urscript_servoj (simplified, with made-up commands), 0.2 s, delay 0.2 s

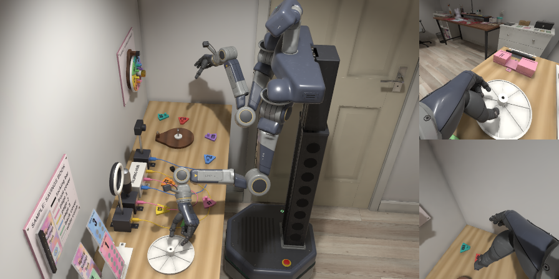R joints -56 48 61 134 121 85 -135, 434 -303 1105, 64 5 -77, 9 -100 0, 96, tips 15 -12 123, 21 106 124, 4 106 125, -13 107 122, -28 104 102. L joints 61 30 -55 76 -27 -97 143, 427 550 858, 38 48 -79, 79 -61 0, 29, tips 15 -14 124, 15 -73 125, 7 -44 74, -10 -40 66, -21 -39 60. Torso joints 621. Base. Camera 242 1578 2148, 5 -79 -62, -100 -7 1
right: servoj([-0.9744, 0.8383, 1.0690, 2.3333, 2.1049, 1.4755, -2.3570])
right: rq_move(0)
right: set_thumb([0.015, -0.012, 0.123])
right: set_index([0.021, 0.106, 0.124])
right: set_middle([0.004, 0.106, 0.125])
right: set_ring([-0.013, 0.107, 0.122])
right: set_little([-0.028, 0.104, 0.102])
left: servoj([1.0620, 0.5166, -0.9646, 1.3338, -0.4724, -1.6863, 2.4896])
left: rq_move(178)
left: set_thumb([0.015, -0.014, 0.124])
left: set_index([0.015, -0.073, 0.125])
left: set_middle([0.007, -0.044, 0.074])
left: set_ring([-0.010, -0.040, 0.066])
left: set_little([-0.021, -0.039, 0.060])
set_torso([0.621])
set_base([0.000, 0.000, 0.0000])

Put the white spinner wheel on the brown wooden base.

left: servoj([1.0627, 0.5173, -0.9645, 1.3344, -0.4710, -1.6855, 2.4873])
left: rq_move(188)
left: set_thumb([0.014, -0.019, 0.124])
left: set_index([0.015, -0.074, 0.125])
left: set_middle([0.006, -0.044, 0.074])
left: set_ring([-0.010, -0.040, 0.067])
left: set_little([-0.021, -0.040, 0.060])
